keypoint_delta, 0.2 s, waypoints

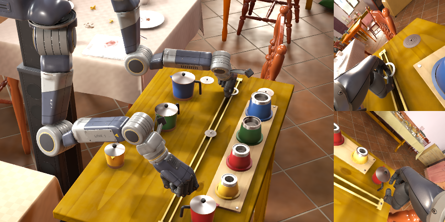R 36 1046 1057, 0 100 0, 94 0 -35, 5, tips 18 32 106, 18 62 108, 7 43 74, -10 40 66, -21 39 60. L 246 1150 1701, 0 100 0, -36 0 -93, 0, tips 17 -36 107, 19 -53 108, 6 -43 68, -10 -40 60, -21 -39 54. Base. Camera 1159, 0 59 81, 100 0 0

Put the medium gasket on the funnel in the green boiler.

R500501499496499502505499499t500500500i500500501m500500499r500500500l500500499 L502457490496500497500500505t501495498i501504498m500500497r500500499l500499498 B500501500
